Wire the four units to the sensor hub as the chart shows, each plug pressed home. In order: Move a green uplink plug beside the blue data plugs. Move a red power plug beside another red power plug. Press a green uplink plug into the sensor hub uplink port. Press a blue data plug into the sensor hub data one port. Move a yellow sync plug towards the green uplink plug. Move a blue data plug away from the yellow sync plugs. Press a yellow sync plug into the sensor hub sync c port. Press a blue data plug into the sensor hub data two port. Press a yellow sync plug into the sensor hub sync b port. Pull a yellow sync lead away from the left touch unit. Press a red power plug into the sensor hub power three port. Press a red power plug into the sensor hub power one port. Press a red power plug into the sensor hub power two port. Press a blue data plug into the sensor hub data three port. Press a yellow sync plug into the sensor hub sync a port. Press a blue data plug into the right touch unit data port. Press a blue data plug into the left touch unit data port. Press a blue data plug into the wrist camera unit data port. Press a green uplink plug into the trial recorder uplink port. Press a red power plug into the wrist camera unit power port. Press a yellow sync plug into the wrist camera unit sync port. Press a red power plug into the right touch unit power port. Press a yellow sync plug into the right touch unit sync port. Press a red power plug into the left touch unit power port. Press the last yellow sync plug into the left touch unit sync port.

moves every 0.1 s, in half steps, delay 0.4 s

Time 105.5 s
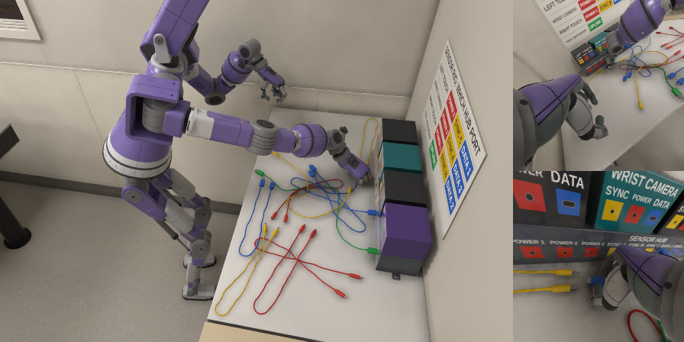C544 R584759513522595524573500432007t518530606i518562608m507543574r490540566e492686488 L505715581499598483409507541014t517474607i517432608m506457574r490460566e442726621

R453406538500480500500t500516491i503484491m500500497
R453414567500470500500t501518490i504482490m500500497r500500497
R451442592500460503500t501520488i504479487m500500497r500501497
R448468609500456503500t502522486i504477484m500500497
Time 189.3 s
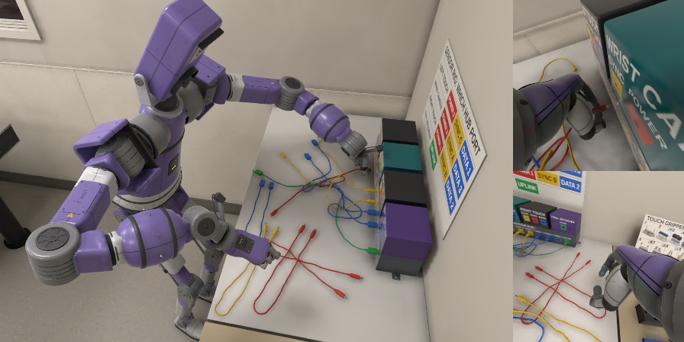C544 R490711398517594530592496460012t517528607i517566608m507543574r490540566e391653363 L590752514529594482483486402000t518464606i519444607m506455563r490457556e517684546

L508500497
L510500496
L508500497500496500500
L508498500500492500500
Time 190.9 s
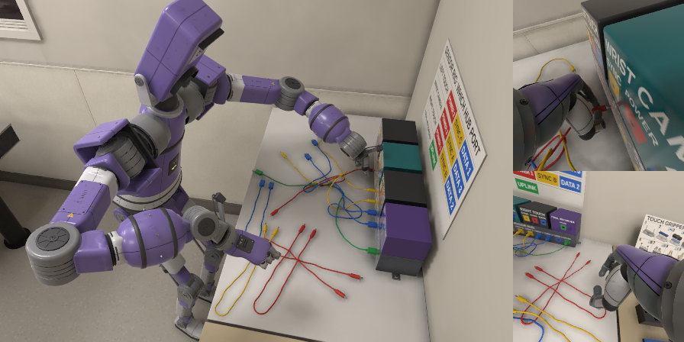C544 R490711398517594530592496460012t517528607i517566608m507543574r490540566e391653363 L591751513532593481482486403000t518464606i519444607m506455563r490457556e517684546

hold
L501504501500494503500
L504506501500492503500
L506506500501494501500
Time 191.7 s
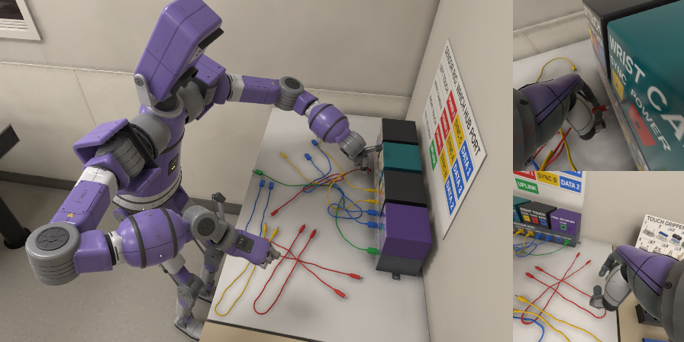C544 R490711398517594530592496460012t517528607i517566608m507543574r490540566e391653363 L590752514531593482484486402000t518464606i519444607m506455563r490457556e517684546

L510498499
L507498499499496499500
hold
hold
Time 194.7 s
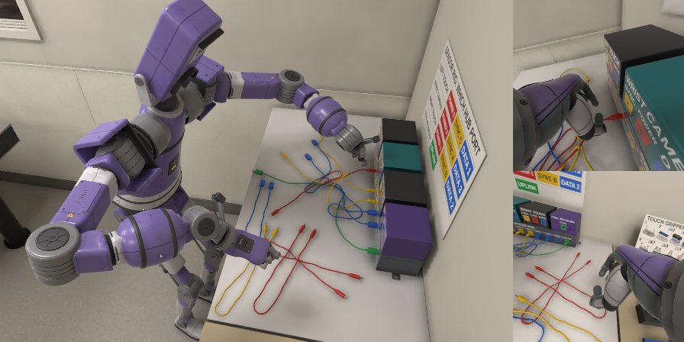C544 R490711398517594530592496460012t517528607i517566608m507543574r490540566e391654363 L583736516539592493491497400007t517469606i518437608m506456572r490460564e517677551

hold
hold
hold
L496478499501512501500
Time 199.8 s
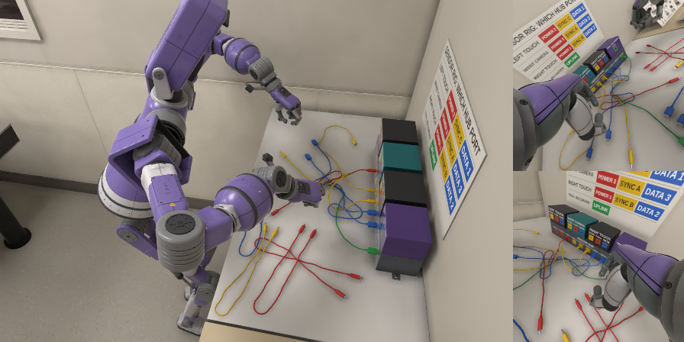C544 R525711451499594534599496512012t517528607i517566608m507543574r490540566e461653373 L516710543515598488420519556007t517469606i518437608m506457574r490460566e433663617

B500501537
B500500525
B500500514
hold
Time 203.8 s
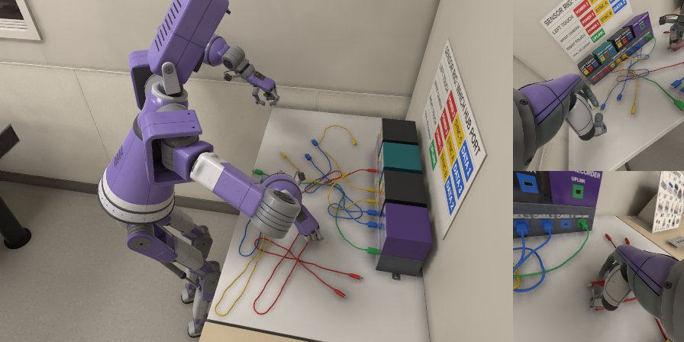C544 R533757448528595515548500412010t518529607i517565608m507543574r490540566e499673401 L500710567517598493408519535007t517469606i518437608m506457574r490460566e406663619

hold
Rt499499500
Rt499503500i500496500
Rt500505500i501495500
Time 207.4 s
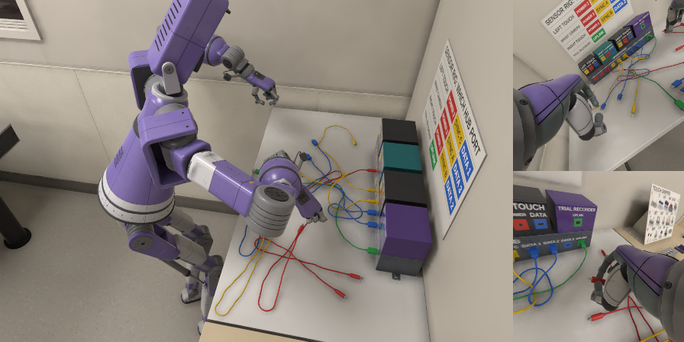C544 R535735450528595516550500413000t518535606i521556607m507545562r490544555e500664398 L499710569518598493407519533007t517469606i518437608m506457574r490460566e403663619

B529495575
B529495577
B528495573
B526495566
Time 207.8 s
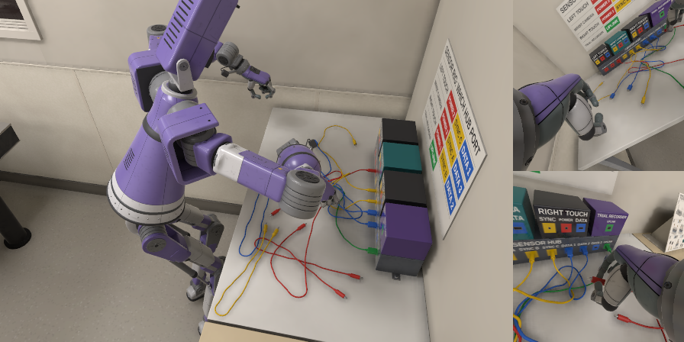C544 R549736472525595520563500422001t518535606i521556607m507545562r490544555e525664416 L494710584518598496403519517007t517469606i518437608m506457574r490460566e390663617

B522496557
B517497545
B511498531
B505499515
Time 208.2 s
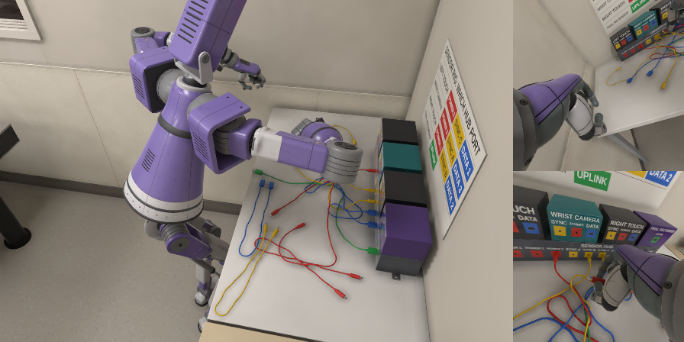C544 R562736504520595525578500438001t518535606i521556607m507545562r490544555e550664444 L485710601519598500402519496007t517469606i518437608m506457574r490460566e376663611

hold
Rt502510494m500500501
hold
hold
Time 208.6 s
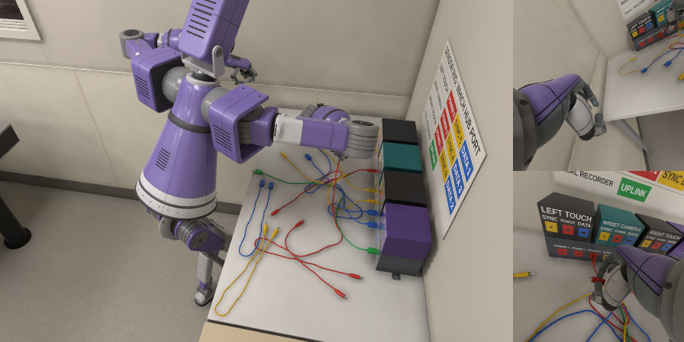C544 R566736523517595527585500447001t518535606i521556607m507545562r490544555e559664458 L477711610519598502403519485007t517469606i518437608m506457574r490460566e370663608

hold
R503500503501510501500
R506500508501522501500
R511500520504536501500
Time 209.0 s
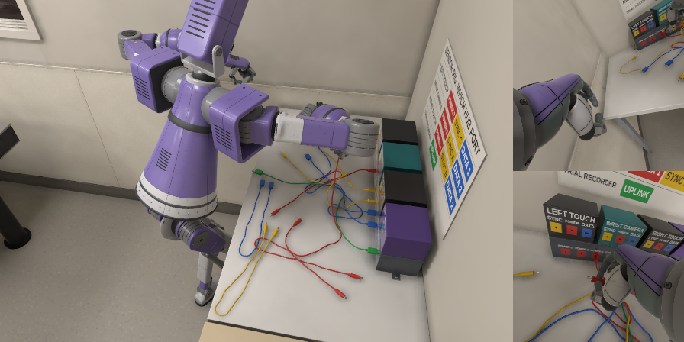C544 R565736523517595527585500447001t519535606i521556607m507545562r490544555e559664458 L477710610519598502403519485007t517469606i518437608m506457574r490460566e370663608

R520500528507548501500
R527498535507556501500t501511494i500490495
R530500541507562501500t502514492i501488493
R530500544507562501500t502516491i502486492
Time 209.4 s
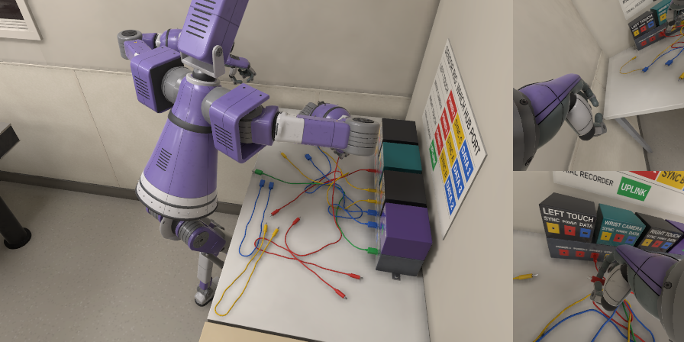C544 R566736524519595526579501439001t519535606i521556607m507545563r490544555e560665463 L477710610519598502403519485007t517469606i518437608m506457574r490460566e370663608

R531502542508562500500t502518489i503485491e497498576
R535504541507562499500t502520487i504483489e494492576
R540510540507562496500t502521486i505481487e490502572
R547532532507560496500
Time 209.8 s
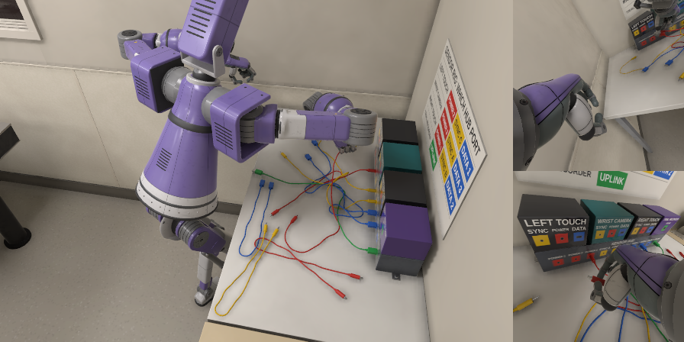C544 R572736530527594523553505415000t519535605i519556607m507546563r490544555e561666474 L477710610519598502403519485007t517469606i518437608m506457574r490460566e370663608

R555550527507556496500t502522485i505479486
R554560514506540497500
R545558506503522497500
R531542497501510499500
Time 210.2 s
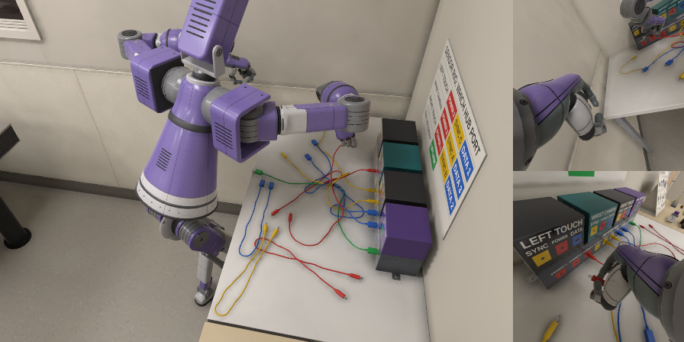C544 R580737539537592512505510401000t520537605i519556607m507545563r490544555e559668493 L477710610519598502403519485007t517469606i518437608m506457574r490460566e370663608

R520528497501504499500
R510512499
Rt500519488i504482489
Rt500515491i503486492m500500498r500500499
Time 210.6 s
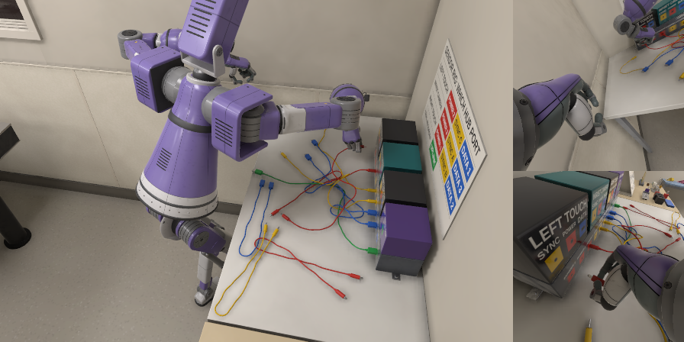C544 R590748542540591504481513403000t521537606i519556608m507545563r490544555e556674500 L477711610519598502403519485007t517469606i518437608m506457574r490460566e370663608

Rt499510494i502490495
Rm500500499
Rm500500501
hold
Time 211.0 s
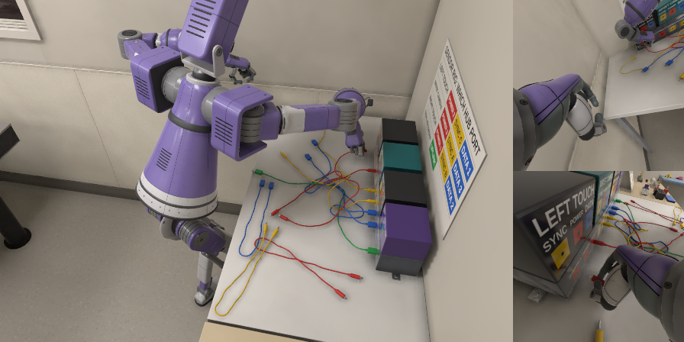C544 R592751541541591504479514403000t520537606i519556608m507545563r490544555e556677502 L477710610519598502403519485007t517469606i518437608m506457574r490460566e370663608

R501500499
R506502497501498504500
R510502496501498507500
R514502494501496510500
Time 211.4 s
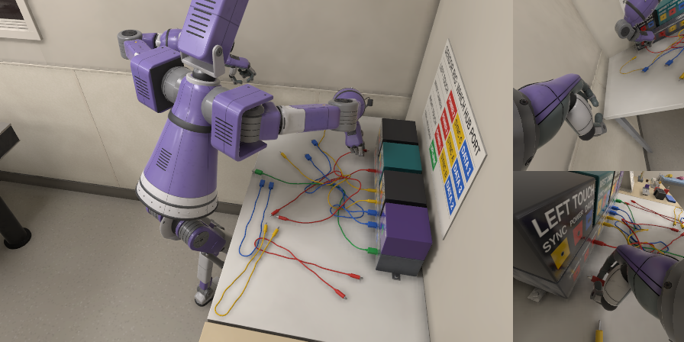C544 R592751541541591504479514403000t520536606i519556608m507545561r490544555e556676502 L477710610519598502403519485007t517469606i518437608m506457574r490460566e370663608

R516502496501496510500
R514502494503496508500
R511502497503496508500
R510500496
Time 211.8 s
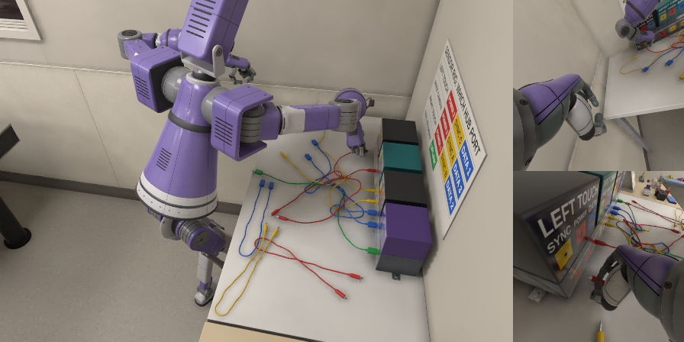C544 R593752541538592505479514403000t519536606i519556608m507546562r490544555e556676501 L477710610519598502403519485007t517469606i518437608m506457574r490460566e370663608

R507500499
R508500497
R510500499
R510500499500506500500i502489493r500500501
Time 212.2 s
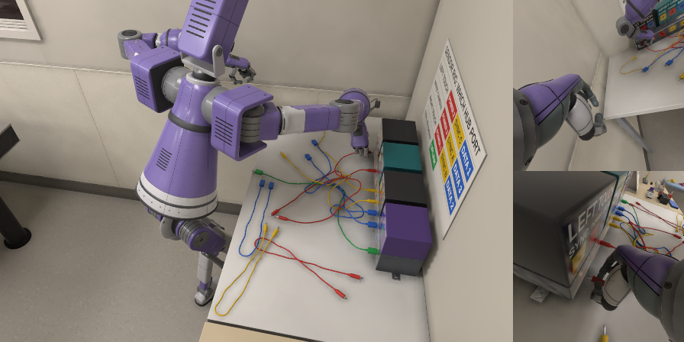C544 R596752540532594508481514403000t519536606i519556608m507546562r490544555e556677500 L477710610519598502403519485007t517469606i518437608m506457574r490460566e370663608

R508500497500510500500
R506500497500508500500
R504500499500504500500t500513493i503487492
Rt501516491i503485490
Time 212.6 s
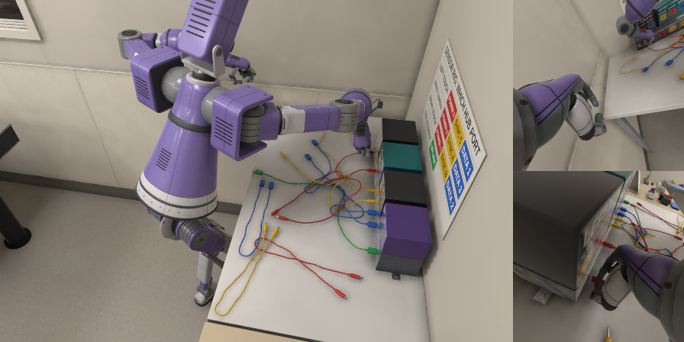C544 R598752539531595508481514403000t519536606i519556608m507546562r490544555e556677501 L477710610519598502403519485007t517469606i518437608m506457574r490460566e370663608

Rt502518489i504483488
R504498499500502500500t502521487i504480486
R508496497503510506500t503523485i505479484
R513496496504518510500
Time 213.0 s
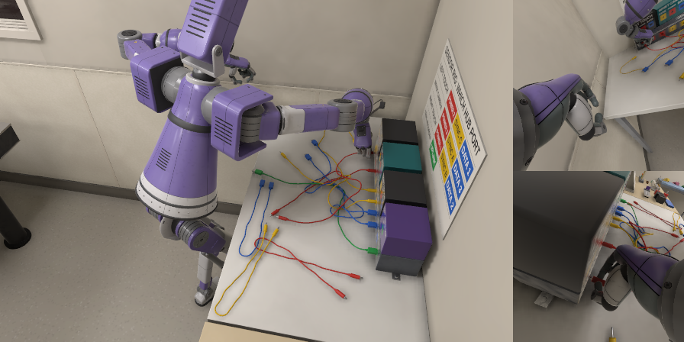C544 R598752539531595506476514404000t518536606i519556608m507546562r490544555e555677502 L477710610519598502403519485007t517469606i518437608m506457574r490460566e370663608

R517496494503516508500
R518498493
R520498491500504500500
R521498490500502500500
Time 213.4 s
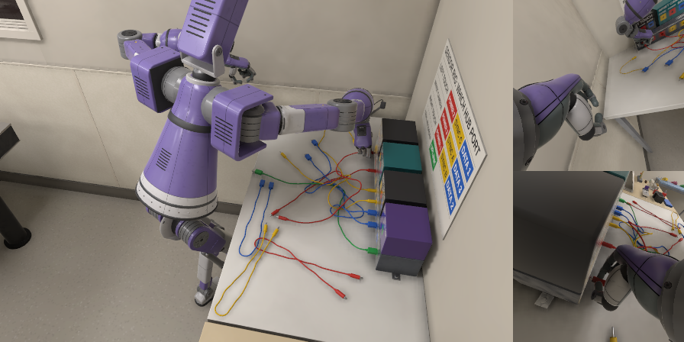C544 R598752539530595506474514405000t518536606i519556608m507546562r490544555e555677503 L477710610519598502403519485007t517469606i518437608m506457574r490460566e370663608

R520498491
hold
hold
hold
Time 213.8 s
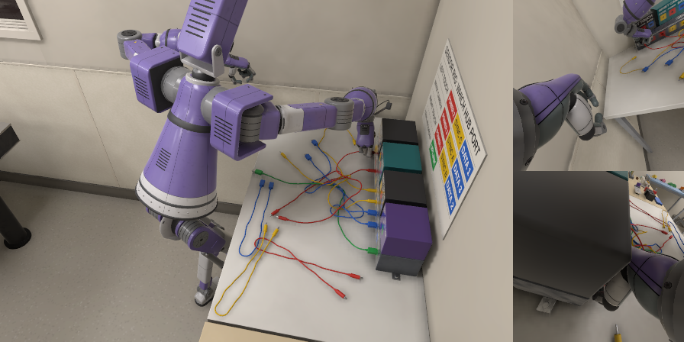C544 R600752539527596505466514407000t516536606i519556608m507546562r490544555e553678506 L477710610519598502403519485007t517469606i518437608m506457574r490460566e370663608

hold
R504498496t504516490i503484489
R497498497t501505498i501495498
R497498497t500499500i500501500
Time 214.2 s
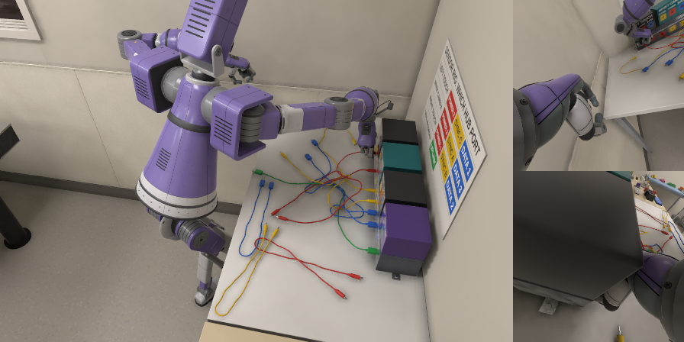C544 R601752539526596505466514407000t515537606i519556608m507546562r490544555e553679507 L477710610519598502403519485007t517469606i518437608m506457574r490460566e370663608

Rt499499500
R497492500t499499499i499502500
R493484501499500499500t500498500i500502500
R483468503494500497500t500495500i499506499m500499502r500499502
R472452506492502497500t501497500m500499506r500498506
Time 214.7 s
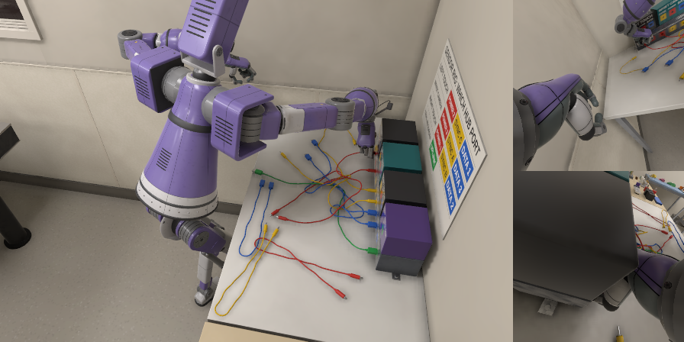C544 R600752539527596505466514407001t516535607i519556608m507546562r490544555e554678505 L477710610519598502403519485007t517469606i518437608m506457574r490460566e370663608

R455440511489502500500t502498500m500500507r500497506
R446436514484500501500m500500506r500498507e503462508
R448444513483500503500m499500505r500499505e499460516
R458456509486500503500m499499505e497466520
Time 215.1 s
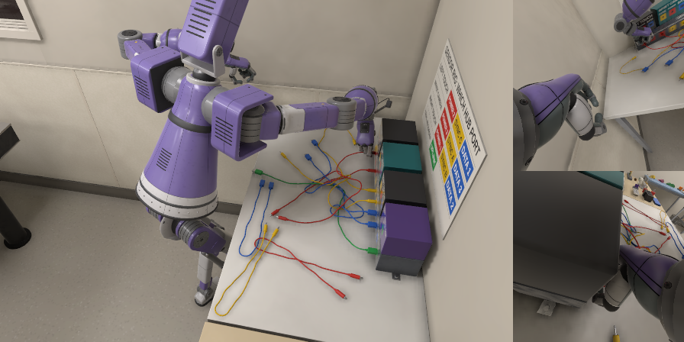C544 R599748539528596503466513407005t515532606i518560608m507545563r490543556e555676504 L477710610519598502403519485007t517469606i518437608m506457574r490460566e370663608

R475474506492500503500m500500502r500500502e496480513
Rm500500502e497492508
R499502499i500499500m500500501
hold
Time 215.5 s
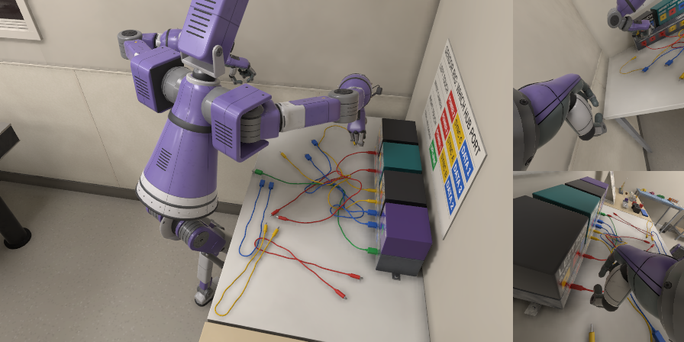C544 R588735541528596493466503406009t517530606i518564607m506544571r490540565e556667505 L477711610519598502403519485007t517469606i518437608m506457574r490460566e370664608

hold
R491500477500504500500t500499500i500501500m500500501e508486480
R483502449499508499500e517468455
R474504415500510500500e525462424
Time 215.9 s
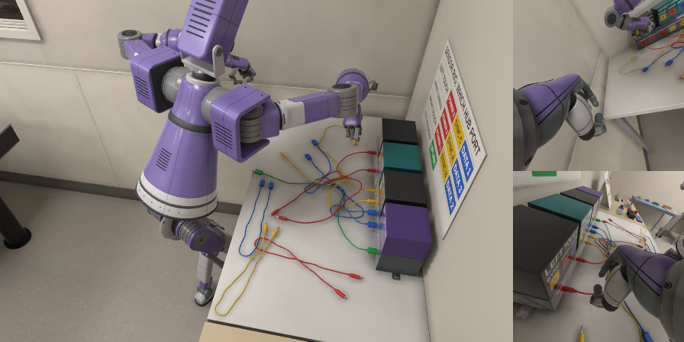C544 R585733541527596491466500406009t517530606i518564607m506544573r490540566e555666506 L477711610519598502403519485007t517469606i518437608m506457574r490460566e370663608

R467504394500510500500t500499500i500501500
R463502381500510500500
R460504378499510501500
R460504378499510501500
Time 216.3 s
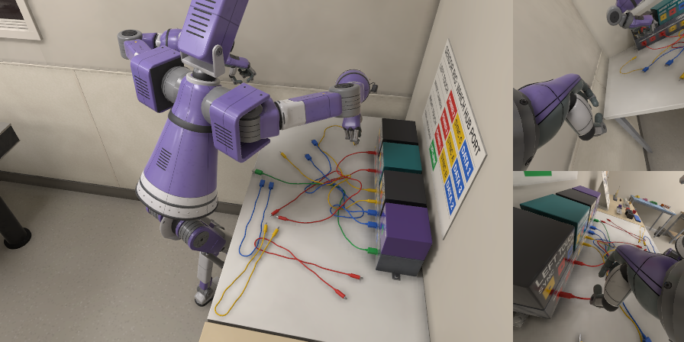C544 R583733534527596489463500407009t517530606i518564608m506544574r490540566e558661497 L477711610519598502403519485007t517469606i518437608m506457574r490460566e370663608

R460504376497510500500
R460504376497510500500
R462502377499510501500
R462502377500510500500
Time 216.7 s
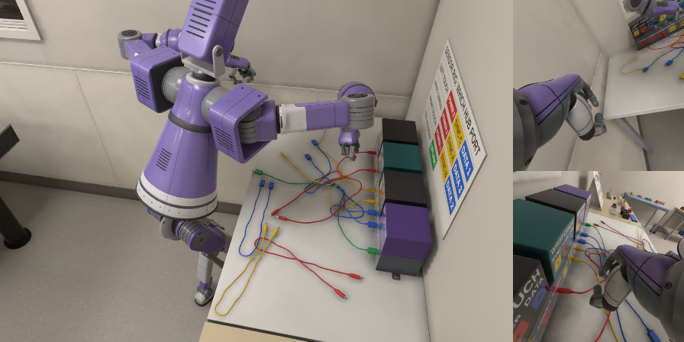C544 R576734513527596488458501409011t517529606i518565608m506544574r490540566e561659479 L477710610519598502403519485007t517469606i518437608m506457574r490460566e370663608

R462502377499508499500
R460504376497508500500
R460504381499510501500
R460504381500510500500
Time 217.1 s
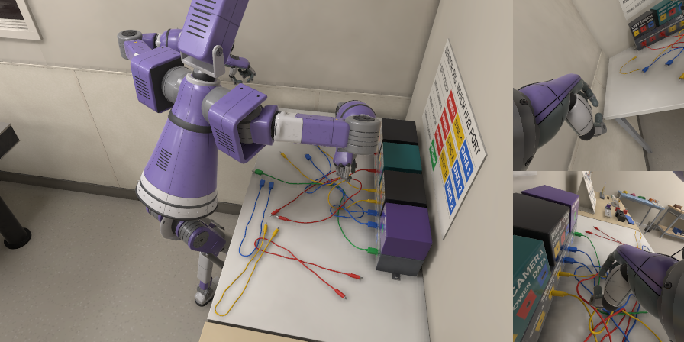C544 R568734488526595486451500413011t517529606i518565608m506544574r490540566e557661453 L477710610519598502403519485007t517469606i518437608m506457574r490460566e370663608

R459502377499510499500e402494403 Le501500501
R460504378497508500500e407464421
R462504377497508500500e411440439
R462506377499510499500e415424452
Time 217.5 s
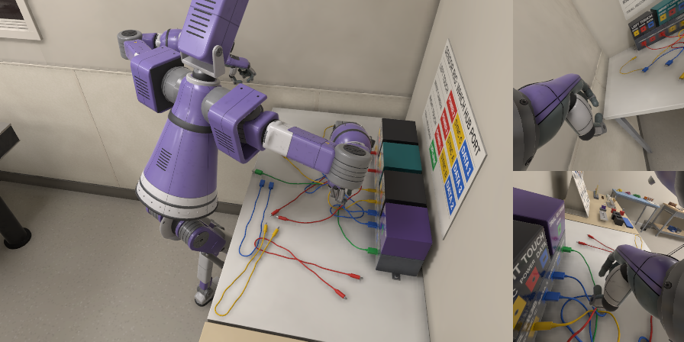C544 R560735462526595484446501416011t517529606i518565608m506544574r490540566e544665427 L477710610519598502403519485007t517469606i518437608m506457574r490460566e370663608

R463506381497510497500e418434463
R463510378499510499500e417450470
R463518384497510500500e424466478
R467524397499508499500e443476486
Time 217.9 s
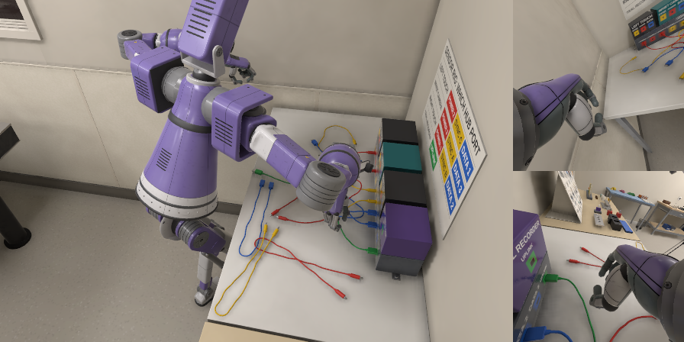C544 R550736433525595482440500420011t517529606i518565608m506544574r490540566e519655407 L477711610519598502403519485007t517469606i518437608m506457574r490460566e370663608

R473530419500506500500e463488492
R483532452500506500500
R490532473
R497520492
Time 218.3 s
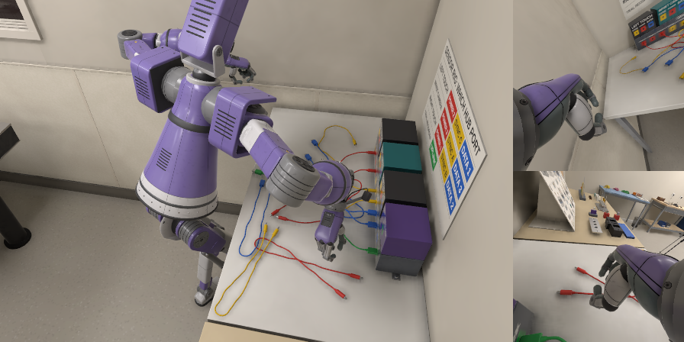C544 R542739409524595479435500424011t517529606i518565608m506544574r490540566e504647403 L477711610519598502403519485007t517469606i518437608m506457574r490460566e370663608

hold
R500500500
hold
R501500499
